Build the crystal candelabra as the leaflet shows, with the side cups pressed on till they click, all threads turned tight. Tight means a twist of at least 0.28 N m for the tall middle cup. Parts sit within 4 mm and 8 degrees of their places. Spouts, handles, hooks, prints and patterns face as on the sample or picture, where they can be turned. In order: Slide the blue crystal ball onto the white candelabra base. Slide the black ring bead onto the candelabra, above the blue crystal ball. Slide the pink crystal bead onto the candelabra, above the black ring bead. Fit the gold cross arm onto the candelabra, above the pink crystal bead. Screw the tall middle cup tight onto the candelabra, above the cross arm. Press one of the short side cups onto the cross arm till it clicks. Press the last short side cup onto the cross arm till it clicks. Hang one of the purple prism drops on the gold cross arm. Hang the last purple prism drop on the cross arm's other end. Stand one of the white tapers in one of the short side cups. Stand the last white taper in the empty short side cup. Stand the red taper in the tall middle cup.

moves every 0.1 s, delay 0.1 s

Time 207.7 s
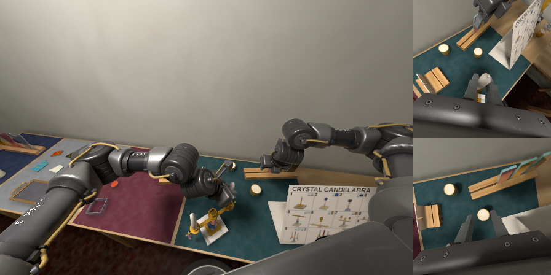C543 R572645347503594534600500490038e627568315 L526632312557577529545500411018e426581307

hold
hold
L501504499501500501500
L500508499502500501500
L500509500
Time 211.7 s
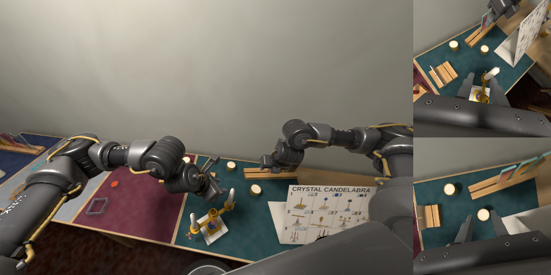C543 R573645347503594534600500490038e628568315 L509627317552579532552500415036e411574306

L457519535495489504500
L459519536495489505500
L459520536495488506500
L459522537495487506500
L460523537495487505500
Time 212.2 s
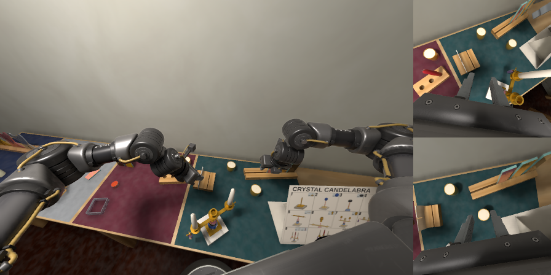C543 R573645347503594534600500490038e628568315 L486637336538587533569497428036e399576302

L461523537495488505500
L460523538495488505500
L461521537496488505500
L463520535496489505500
L469515530497491505500
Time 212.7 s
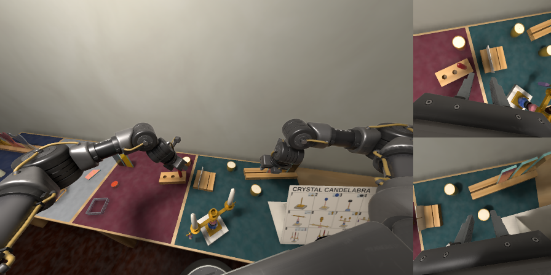C543 R573645347503594534600500490038e628568315 L463650358521593530584498446036e399577302

L477510523498493503500
L488505512
L496501503
L499499500501500501500
L500499500
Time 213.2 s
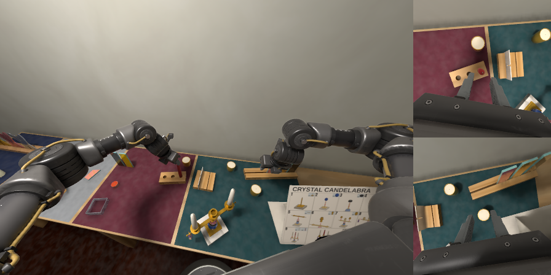C543 R573645347503594534600500490038e628568315 L457653364517594530588500452036e401576303

hold
hold
hold
L501513502
L503527504
